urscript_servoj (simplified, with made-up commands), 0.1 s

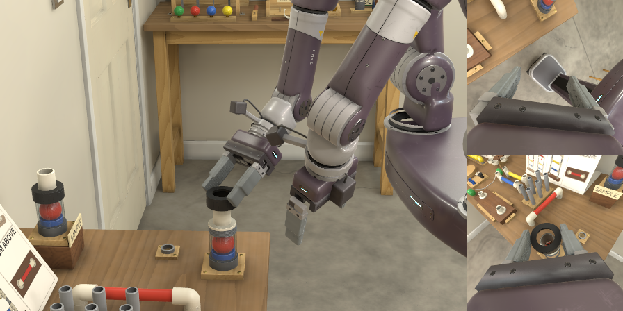R joints -1 7 49 113 140 47 9, 465 -76 164, 67 48 -57, 58 -81 -1, 59. L joints 10 5 18 125 38 44 88, 340 140 216, 0 -43 -90, -79 -56 26, 94. Torso joints 732. Camera 596 1202 789, -11 -91 -40, -99 13 -2
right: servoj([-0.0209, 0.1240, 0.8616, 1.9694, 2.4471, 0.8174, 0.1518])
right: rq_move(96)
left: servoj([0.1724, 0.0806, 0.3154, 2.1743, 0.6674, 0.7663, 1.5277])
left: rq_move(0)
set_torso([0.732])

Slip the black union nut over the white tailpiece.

right: servoj([-0.0225, 0.1605, 0.8901, 1.9369, 2.4701, 0.8443, 0.1221])
right: rq_move(123)
